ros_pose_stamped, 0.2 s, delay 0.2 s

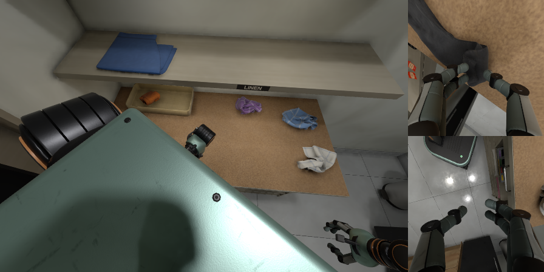R 340 -343 987, 4 10 -99, 91 41 7, 32, tips 0 -25 145, 12 24 147, -12 24 146. L 258 268 865, -31 17 -94, 81 -46 -35, 26, tips 0 22 145, 12 -21 147, -12 -21 147. Base. Head 40 62. Camera 101 40 1633, 36 30 -88, 64 -77 0
right_pose: {position: {x: 0.3403, y: -0.3435, z: 0.9872}, orientation: {x: -0.542, y: -0.839, z: -0.052, w: 0.012}}
right_gripper: {position: 0.0321}
right_thumb: {thumb_x: 0.0000, thumb_y: -0.0250, thumb_z: 0.1454}
right_index: {index_x: 0.0115, index_y: 0.0243, index_z: 0.1468}
right_middle: {middle_x: -0.0115, middle_y: 0.0240, middle_z: 0.1463}
left_pose: {position: {x: 0.2575, y: 0.2683, z: 0.8648}, orientation: {x: -0.851, y: -0.495, z: 0.091, w: 0.152}}
left_gripper: {position: 0.0261}
left_thumb: {thumb_x: 0.0000, thumb_y: 0.0221, thumb_z: 0.1453}
left_index: {index_x: 0.0115, index_y: -0.0212, index_z: 0.1466}
left_middle: {middle_x: -0.0115, middle_y: -0.0211, middle_z: 0.1466}
base: {forward: 0.0000, left: 0.0000, turn_left: 0.000}
head: {pan: 0.697, tilt: 1.080}

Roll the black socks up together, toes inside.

right_pose: {position: {x: 0.3405, y: -0.3435, z: 0.9870}, orientation: {x: -0.542, y: -0.839, z: -0.052, w: 0.013}}
right_gripper: {position: 0.0323}
right_thumb: {thumb_x: 0.0000, thumb_y: -0.0249, thumb_z: 0.1454}
right_index: {index_x: 0.0115, index_y: 0.0244, index_z: 0.1469}
right_middle: {middle_x: -0.0115, middle_y: 0.0247, middle_z: 0.1468}
left_pose: {position: {x: 0.2604, y: 0.2632, z: 0.8485}, orientation: {x: -0.833, y: -0.498, z: 0.125, w: 0.207}}
left_thumb: {thumb_x: 0.0000, thumb_y: 0.0223, thumb_z: 0.1452}
left_index: {index_x: 0.0115, index_y: -0.0212, index_z: 0.1465}
left_middle: {middle_x: -0.0115, middle_y: -0.0216, middle_z: 0.1467}
base: {forward: -0.0001, left: 0.0000, turn_left: 0.000}
